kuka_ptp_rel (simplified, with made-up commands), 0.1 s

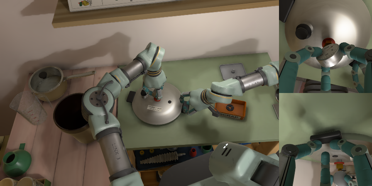R joints 90 43 -102 128 -148 72 161, 492 -97 40, 47 32 -82, -16 95 28, 18, tips 0 -17 146, 15 9 146, -15 8 146. L joints 103 9 -106 74 -103 97 -26, 560 17 93, 0 0 -100, 53 -85 0, 30, tips 0 36 145, 14 -8 145, -14 -8 145. Torso joints 248. Base. Camera -18 187 962, 57 -10 -82, -31 -95 -10

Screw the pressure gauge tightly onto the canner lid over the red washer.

R: GRIP(26.1)
L: PTP_REL {A1 0.16, A2 0.03, A3 -0.30, A4 0.08, A5 0.25, A6 -0.40, A7 -5.69}
L: GRIP(14.8)
